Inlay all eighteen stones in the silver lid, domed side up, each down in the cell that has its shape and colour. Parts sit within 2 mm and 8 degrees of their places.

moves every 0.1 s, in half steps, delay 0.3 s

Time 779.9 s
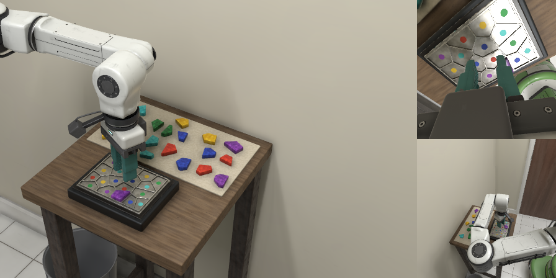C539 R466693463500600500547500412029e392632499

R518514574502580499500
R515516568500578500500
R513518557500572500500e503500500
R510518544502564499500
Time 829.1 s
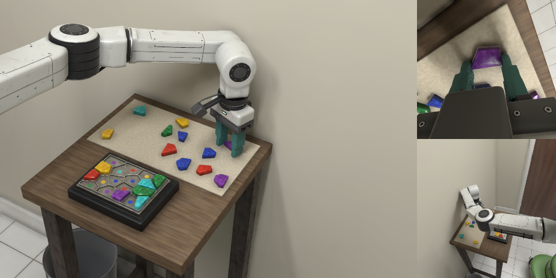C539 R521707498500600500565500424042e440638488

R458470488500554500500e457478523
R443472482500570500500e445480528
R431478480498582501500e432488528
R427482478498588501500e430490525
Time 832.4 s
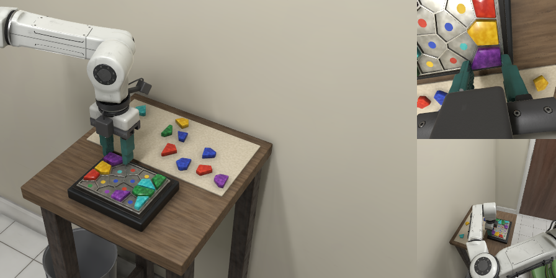C539 R459699478500600500412501548042e379631497

hold
hold
hold
hold
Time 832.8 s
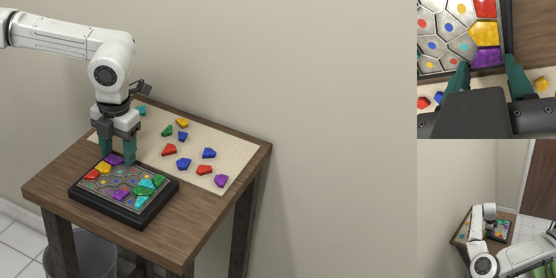C539 R459699478501600500412501548045e379631497

hold
R500486500
R501474502500498500504
R507470512500486500500
R516474526500468500500
R528482542500450500500e521490503
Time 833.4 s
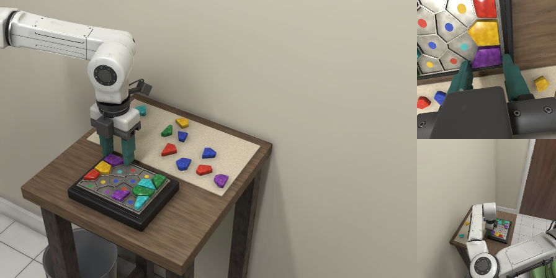C539 R459698478500600500412501548045e379630497

R536490556500434500500e532492504
R543498563500424500500e535502505
R545504566500418500500e542508504
R545508569500416500500e539508503
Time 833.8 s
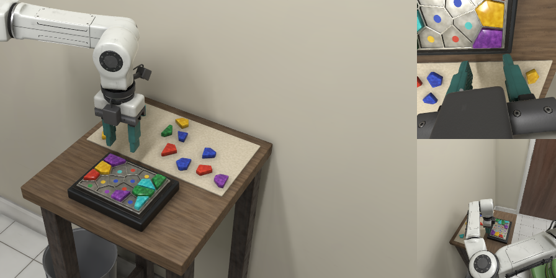C539 R464693487500600500401500515049e383628498

R545514569501416502500e547510503
R542516566501416502500e545514501
R539514559502416499500e540508501
R531518550502424499500
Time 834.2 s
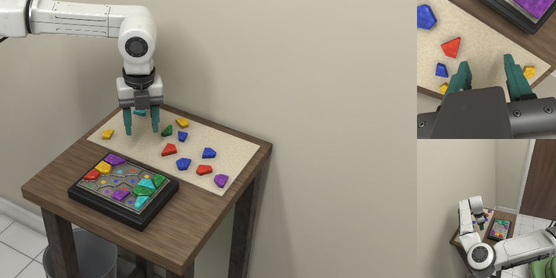C539 R472694499500600499407500463049e391630499

R525518539502434499500
R518516524502452499500
R509514514502468499500
R504508505500484500500
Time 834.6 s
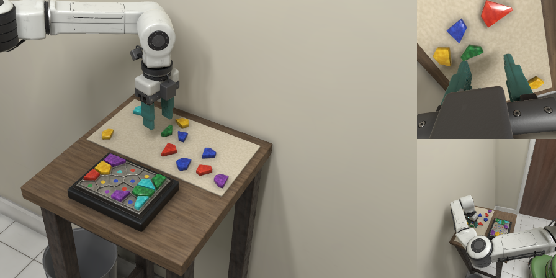C539 R480698511500600499442499418049e399632499

hold
hold
R500498500
hold
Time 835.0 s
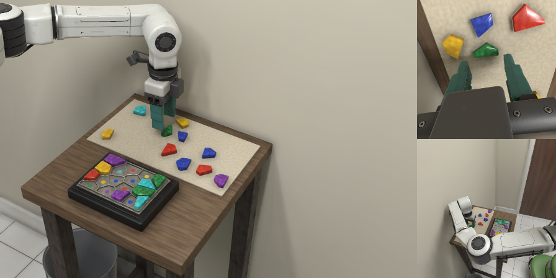C539 R482700514500600500461500408049e401634499

R500508500
R500524500
R500532500
R500528500
R499520498503498500500
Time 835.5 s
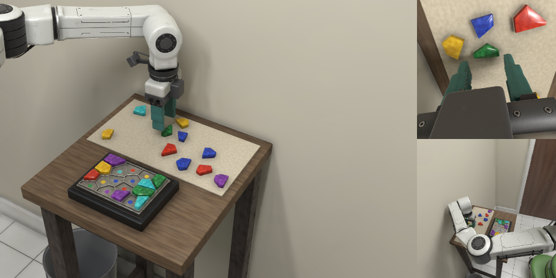C539 R482703514500600499460500408049e401636498

hold
R500500500500500500500
hold
R500500500500500500484
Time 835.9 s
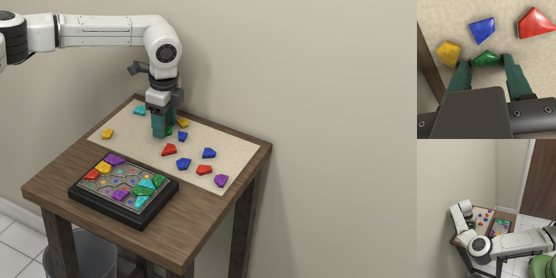C539 R482707514500600501461500408049e401638498

hold
hold
hold
hold
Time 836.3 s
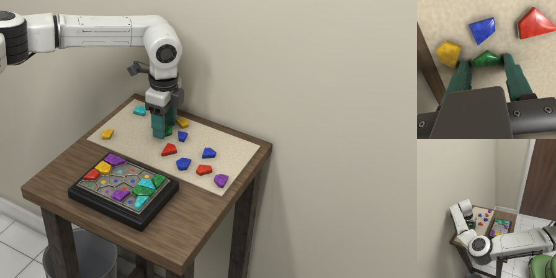C539 R482707514500600500461500408047e401638498

hold
hold
R500498500
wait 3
R500486500e501486502
R497474497500498500500e497478503
R488462479500486500500
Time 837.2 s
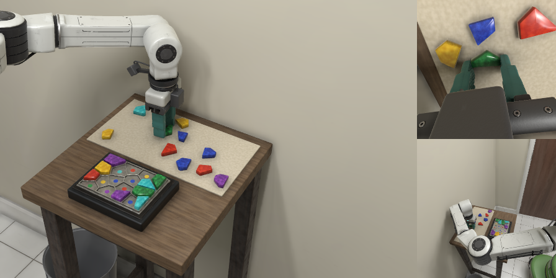C539 R482707514500600500461500408040e401638498

R474460459500470500500
R458460431500452500500
R445468410498438501500e438488500
R435476395498428501500e438492497
